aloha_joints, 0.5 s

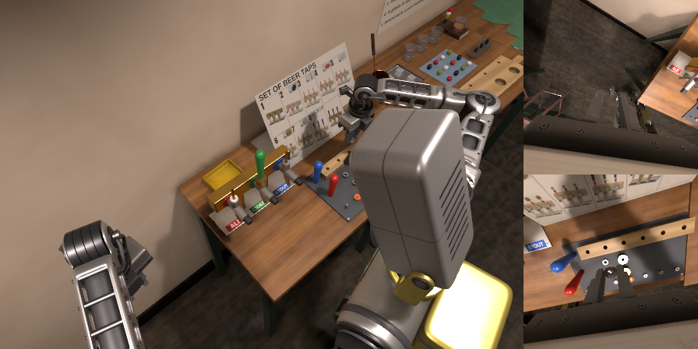R joints 94 90 -94 111 -90 90 -144, 347 -435 159, 1 0 -100, -26 -97 0, 22. L joints 135 49 -121 84 -63 99 -151, 460 315 353, 0 0 -100, 0 -100 0, 26. Torso joints 472. Base. Camera 119 333 1052, 35 -45 -82, -81 -59 -3
[2.364, 0.859, -2.107, 1.462, -1.095, 1.725, -2.639, 0.24, 1.637, 1.571, -1.637, 1.940, -1.573, 1.565, -2.510, 0.20, 0.472, 0.000, 0.000, 0.000]

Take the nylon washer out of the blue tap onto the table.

[2.363, 0.858, -2.107, 1.461, -1.096, 1.725, -2.639, 0.24, 1.462, 1.712, -1.772, 1.833, -1.636, 1.264, -2.737, 0.00, 0.472, 0.000, 0.000, 0.000]
